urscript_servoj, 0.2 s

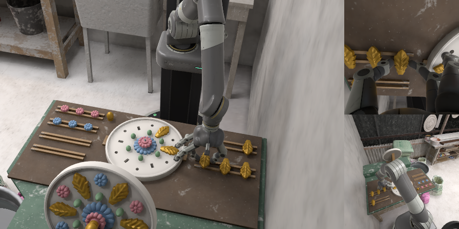R joints -22 35 -4 106 -8 45 96, 567 171 834, 0 0 -100, -5 -100 0, 37, tips 0 -32 176, 30 107 170, 0 28 178, -30 114 165. Torso joints 713. Camera 1484 138 1959, -70 -8 -70, -16 99 4
servoj([-0.3836, 0.6184, -0.0735, 1.8460, -0.1371, 0.7878, 1.6836])
rq_move(193)
set_thumb([0.000, -0.032, 0.176])
set_index([0.030, 0.107, 0.170])
set_middle([0.000, 0.028, 0.178])
set_ring([-0.030, 0.114, 0.165])
set_torso([0.713])

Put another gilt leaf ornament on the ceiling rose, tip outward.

servoj([-0.3418, 0.5710, -0.0679, 1.8417, -0.1665, 0.8492, 1.5860])
rq_move(217)
set_thumb([0.000, -0.022, 0.173])
set_index([0.030, 0.099, 0.175])
set_middle([0.000, 0.012, 0.174])
set_ring([-0.030, 0.106, 0.170])
